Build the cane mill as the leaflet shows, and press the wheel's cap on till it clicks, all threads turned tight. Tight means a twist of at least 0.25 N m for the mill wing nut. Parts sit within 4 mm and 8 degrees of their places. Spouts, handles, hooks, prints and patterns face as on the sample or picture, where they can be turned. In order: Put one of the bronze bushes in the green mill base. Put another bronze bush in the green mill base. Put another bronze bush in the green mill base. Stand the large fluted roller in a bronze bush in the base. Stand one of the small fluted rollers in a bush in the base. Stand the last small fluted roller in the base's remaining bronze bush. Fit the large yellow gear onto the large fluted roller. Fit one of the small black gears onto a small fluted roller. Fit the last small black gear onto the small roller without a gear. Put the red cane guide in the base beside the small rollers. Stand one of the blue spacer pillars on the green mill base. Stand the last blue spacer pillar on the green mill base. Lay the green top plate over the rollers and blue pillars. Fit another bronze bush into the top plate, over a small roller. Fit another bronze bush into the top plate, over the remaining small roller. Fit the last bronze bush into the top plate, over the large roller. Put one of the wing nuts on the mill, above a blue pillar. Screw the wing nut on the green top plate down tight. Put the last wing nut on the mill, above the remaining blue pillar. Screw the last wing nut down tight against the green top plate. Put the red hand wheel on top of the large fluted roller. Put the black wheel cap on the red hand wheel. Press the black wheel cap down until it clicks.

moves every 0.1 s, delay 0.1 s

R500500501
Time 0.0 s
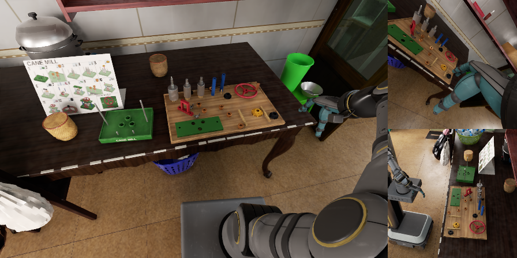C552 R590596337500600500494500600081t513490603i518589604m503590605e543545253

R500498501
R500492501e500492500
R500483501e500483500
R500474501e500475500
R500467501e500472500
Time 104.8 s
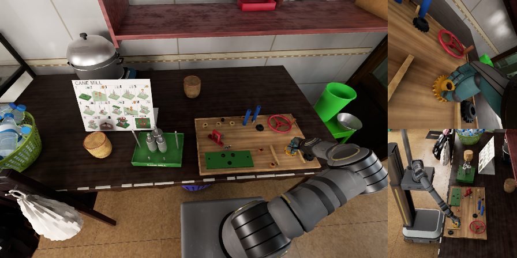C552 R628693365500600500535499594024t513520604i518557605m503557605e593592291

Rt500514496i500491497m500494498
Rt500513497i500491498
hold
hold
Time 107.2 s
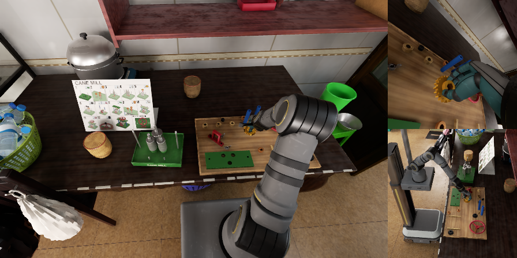C552 R566668384500600501524499597021t513522604i518554605m503556605e547563307

R433480507499496500500
R432480505500496500500
R432481503500497500500
R431481502500497500500
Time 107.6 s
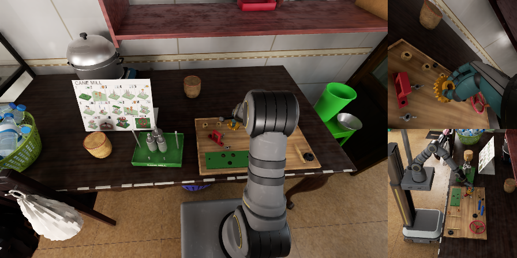C552 R544662387500600500520500598021t513522604i518554605m503556605e529560304

R431481500500496500500e444502481
R431482497500496500500
R431483493500496500500
R432484491500496500500
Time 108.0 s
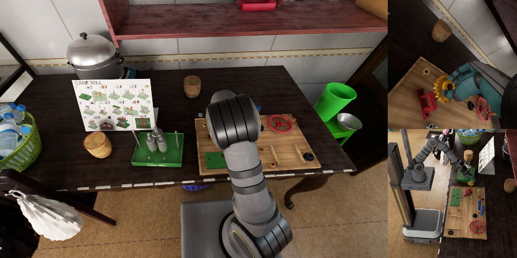C552 R521656387500600500517500599021t513522604i518554605m503556605e511561298

R432484489500496500500
R432484489500496500500
R432484489500497500500
R432484489500497500500
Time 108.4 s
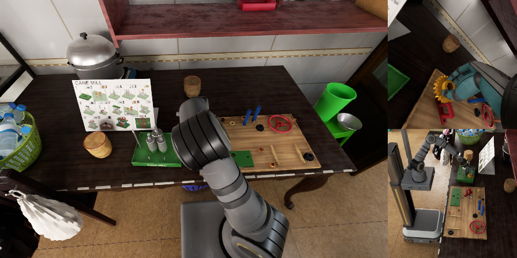C552 R501652384500600500513500599021t513522604i518554605m503556605e501563291

R433484489500497500500
R433484488500496500500
R434484489500496500500e476518482
R435486489500496500500
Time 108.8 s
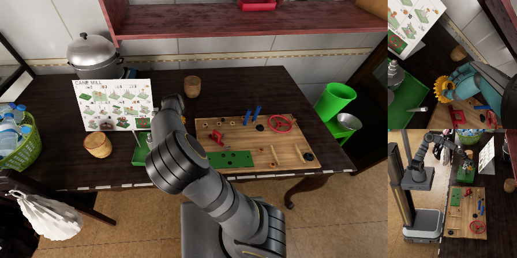C551 R480644380501600500508500600020t513523604i518553604m503556605e494567282

R441490490i499492498m501491496
R451495492500498501500
R467500494500498501500
R482502497
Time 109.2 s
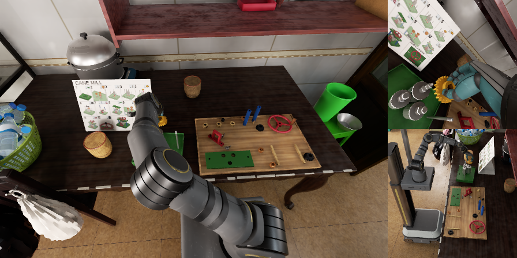C551 R463641377501600500505500600019t514523604i518553605m503556605e490573280

R493503499
hold
hold
hold
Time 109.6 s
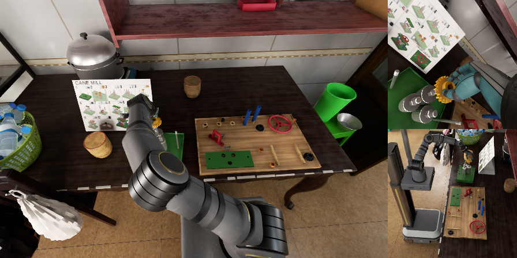C551 R458643376500600500504500600019t514523604i518553605m503556605e488575280

R501498500
hold
R502498500
R502498500
R502498500
hold
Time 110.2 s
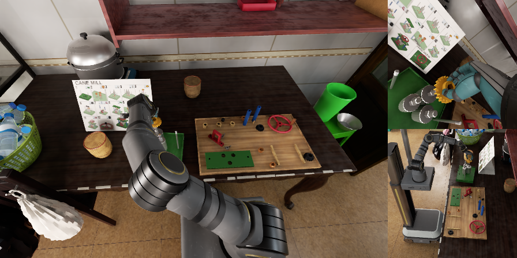C551 R458642376500600500504500600019t514523604i518553605m503556605e488574280

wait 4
Rt500518494m501490496
hold
hold
hold
R501500500500499499500
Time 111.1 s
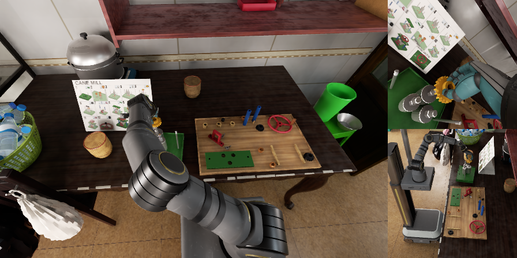C551 R458642376500600500504500600019t513523604i518553605m504556605e489574280

R500500500501496498500
R499501500501493497500
R497502500500491496500
R498503501500491496500
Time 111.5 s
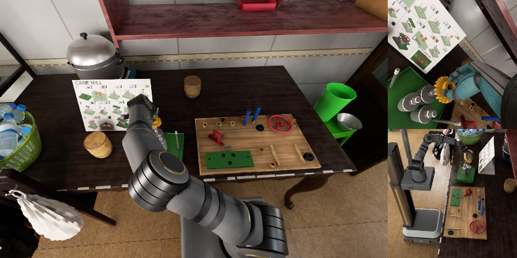C551 R458643376502600501501499600019t513523604i518553605m504556605e489574280

R498505501500493497500
R500505501
R501506500
R501505500
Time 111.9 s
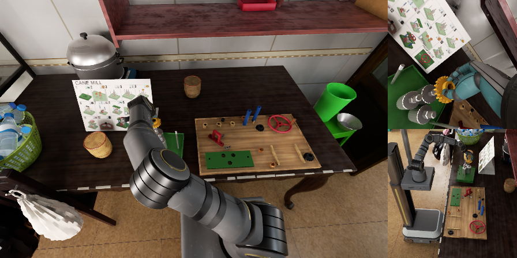C551 R457645376506600501492499600019t513523604i518553605m504556605e489574281

R501504500
hold
hold
hold
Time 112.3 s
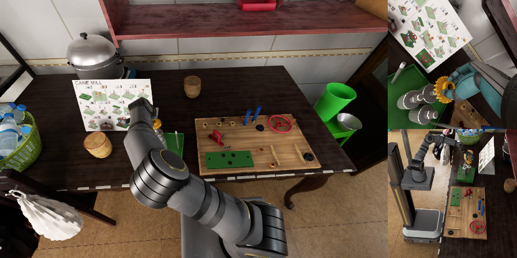C551 R457646376506600501492499600019t513523604i518553605m504556605e489575281

R501503500
R501509500
R501516500
R501521501
R501521501
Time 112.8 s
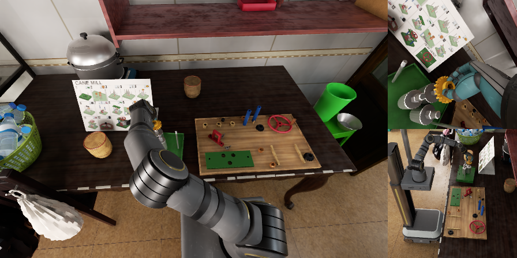C551 R457649376505600501492499600019t513523604i518553605m504556605e488576282

R501517500
R501510500
hold
hold
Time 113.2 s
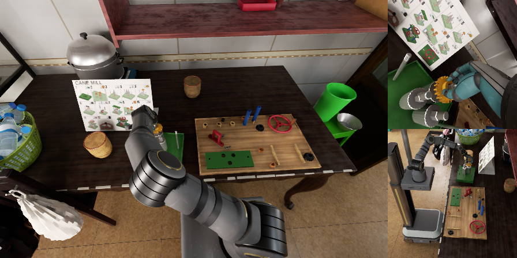C551 R457655376506600501492499600019t513523604i518553605m504556605e487578283

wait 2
R501499500
R501501500
R501503500
R501505500
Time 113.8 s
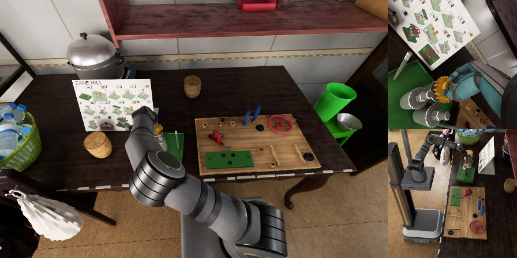C551 R457656376505600501492499600019t513523604i518553605m504556605e487579283

R501505501
R501506500
R501508500
R501499501
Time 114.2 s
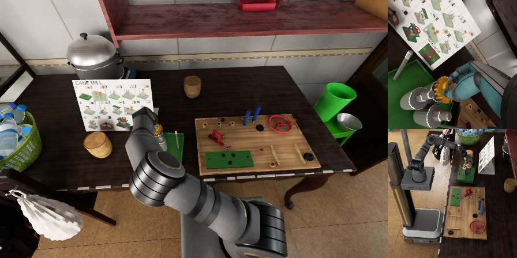C551 R457657377505600502492499600019t513523604i518553605m504556605e486579283

R501499500
hold
hold
hold
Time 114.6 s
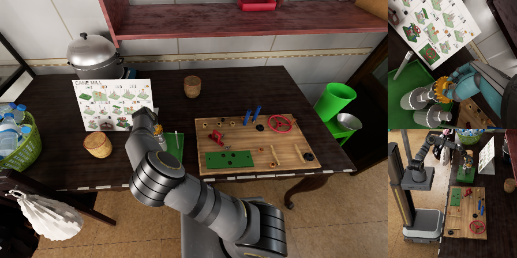C551 R457657376505600501492499600019t513523604i518553605m504556605e486579283

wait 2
R501499500
hold
R501498500
R501497500501501501500t499518494i500493498m500489495
R501498500
R501500501
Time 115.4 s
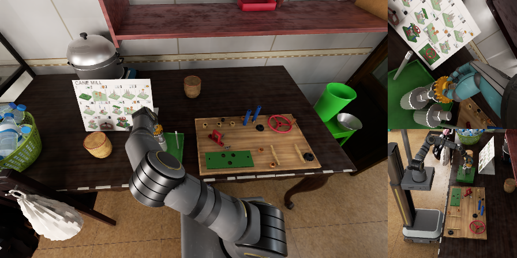C551 R457657376505600502492499600019t513523604i518553605m503556605e487579283

R501502501500500501500
R501504501
R501506500
R501508500
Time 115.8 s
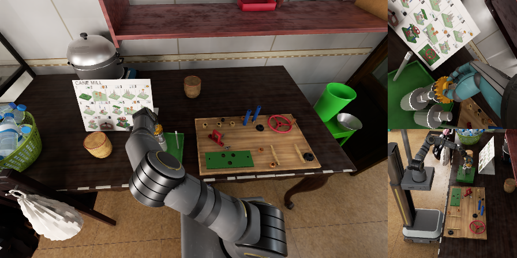C551 R457657377504600502493498600019t512523604i519553605m503556605e486579283

R501499501
hold
hold
hold
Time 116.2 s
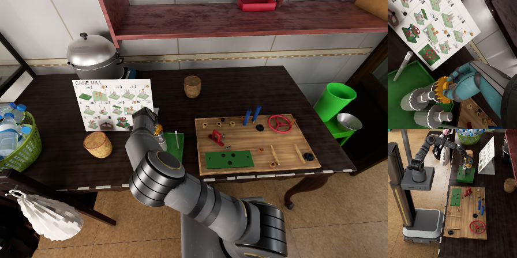C551 R456657377504600502493499600019t512523604i519552605m503556605e486579283

hold
hold
R501500500500498501500
R501500499500495501500
R502501499500490501500
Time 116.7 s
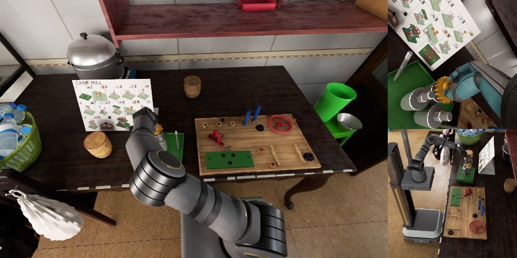C551 R457657376504600502492499600019t512523604i519552605m503556605e487579283

R501501499500487502500
R501501499500487502500
R501501500500489502500
Rt501517495i499494498
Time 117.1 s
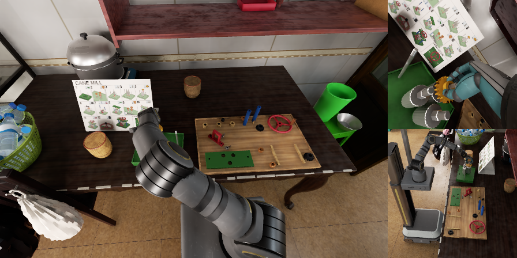C551 R457657376501600502477498597019t512523604i519552605m503556605e492573287

hold
hold
hold
R501502500499504500500
R501502500499508500500
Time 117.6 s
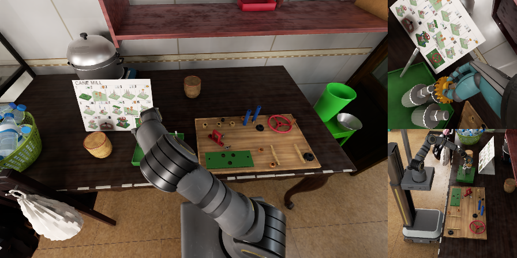C551 R457657376501600502474498597019t513523604i518553605m503556604e492572288

R501502501500514500500
R501501501500519500500
R501501501500523500500
R501501501500524500500
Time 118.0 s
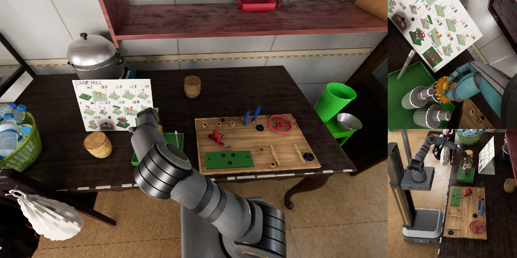C552 R452659376501600502487498599019t512523604i518552605m503556604e484578284

R501501501500521500500
R500501501500517500500
hold
R500499501501505500500
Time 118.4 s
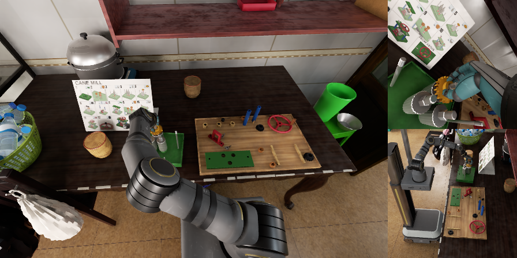C551 R457658376502600501513499599019t513523604i518552605m503556604e483585281

hold
hold
R501498500
hold
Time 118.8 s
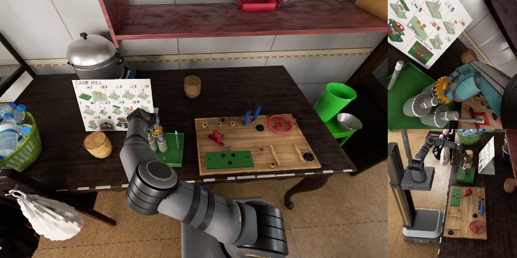C551 R457658377502600502516498599019t513523604i518552605m503556604e483586281

R501499500
R501501500
R501503500
R501504501
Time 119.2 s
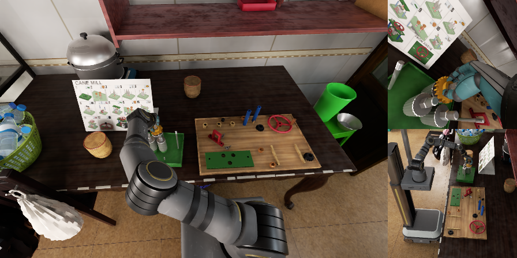C551 R457658376502600502515498599019t513523604i518552605m503556604e483586281

R501505501
R501505500
R501505500
R501505500
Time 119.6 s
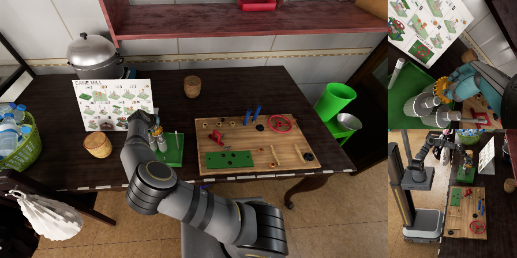C551 R457660377502600502515498599019t513523604i518552605m503556604e483586281

R501505500
R501505500
hold
hold
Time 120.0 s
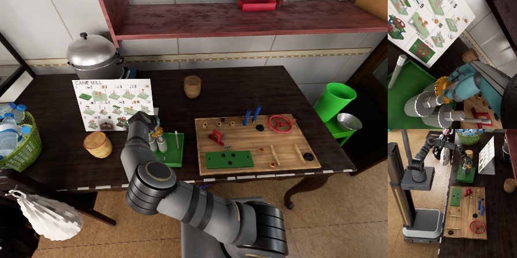C551 R457662377502600502515498599019t513523604i518552605m503556604e482587281

hold
Rt501514496i499495499m501492497
Rt500505499i500498500m500497499
Rt500499500i500501500m500501500
R501499500t500498500m500501500
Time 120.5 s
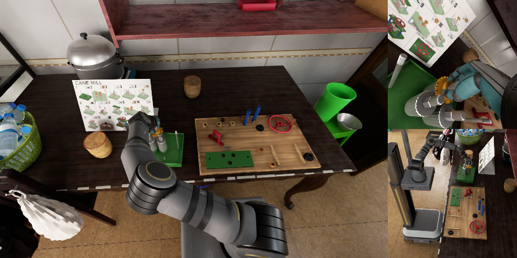C551 R457662377502600502515498599020t513522604i518553605m503557605e482588281

Rt500498500i500502500m500502500
R501497500t500498500i500502500m500502500
R501493501t500494500i500508500m500505500
R501487501t500495500i500508500m500505500
R501477501i499507500m501503500
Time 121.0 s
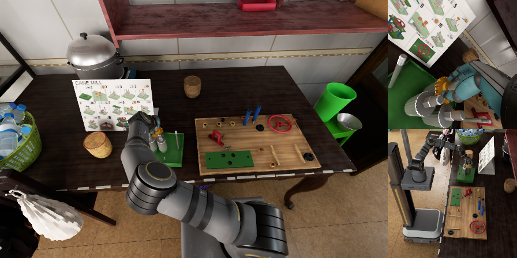C551 R457661377502600502515498599029t512518604i519558605m503561605e482587281

R501468500
R505463500
R511464501499501500500
R525473502
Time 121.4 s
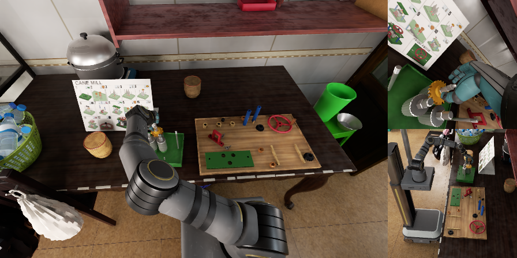C551 R457652377502600502515498599035t512516604i518563605m503563605e484583280

R539483503499502500500e510480496
R554495504500503500500
R563503505500504500500
R568508506500504500500
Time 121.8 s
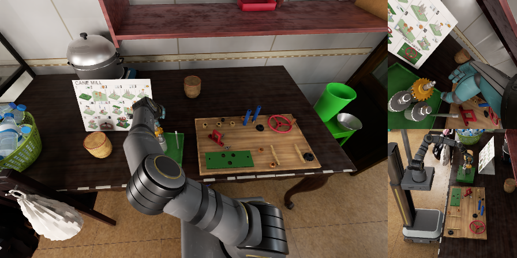C551 R467646377502600501517499599035t512515604i518563605m503563605e487576279

R569511506500504500500
R569512506500503500500
R569513507500503500500
R569513507500504500500
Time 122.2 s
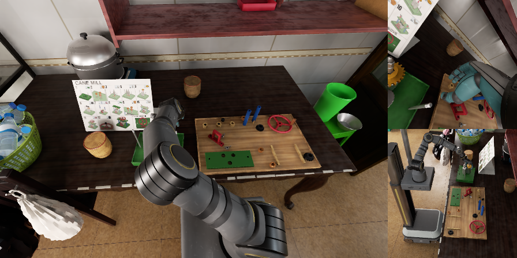C551 R493649379501600501522498598035t512515604i518563605m503563605e495567284

R569513508500504500500
R568514508499504500500
R568514509499504500500
R568514508500503500500
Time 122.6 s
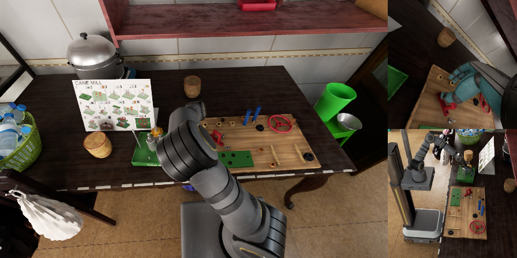C551 R515654382501600501526499597035t512515604i518563605m503563605e506562293

R568514507500503500500
R568514505500504500500
R568514503500504500500
R569513499500504500500
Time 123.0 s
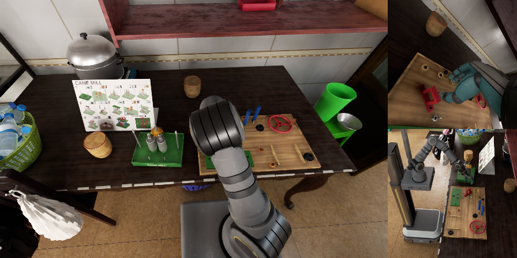C552 R530660383501600500530499595035t512515604i518563605m503563605e512562300

R569513496500504501500
R569513494500504501500
R569514492500504501500
R569514490500504500500
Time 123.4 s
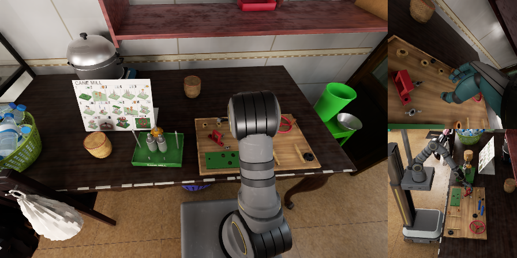C552 R555665382501600500534500594035t512515604i518563605m503563605e535561306

R568513487500504500500
R567513483500504500500
R567512480
R567513479500504500500
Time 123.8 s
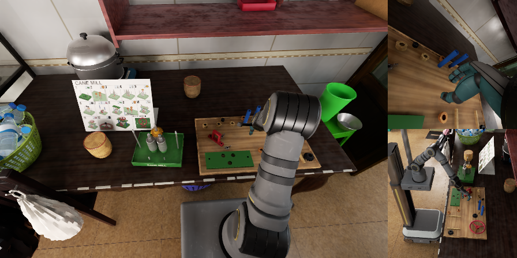C552 R577670378501600500538500592035t512515604i518563605m503563605e554563305

R567512478500504501500
R566513478500504501500
R566513478500504501500
R566513478501504500500
